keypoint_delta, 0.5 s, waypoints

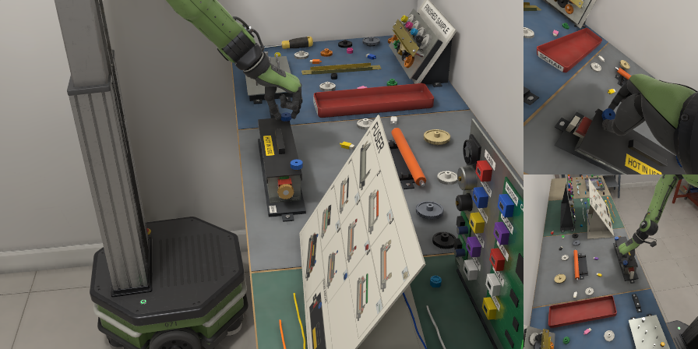R 11 744 1446, -1 100 2, 100 1 8, 9, tips 14 32 124, 15 68 125, 7 44 70, -10 42 62. Base. Camera 843, -3 53 85, 100 6 0

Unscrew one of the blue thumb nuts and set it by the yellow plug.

R499500501511501500493500499t496516497i505486496m500500500r500500499 B500500500
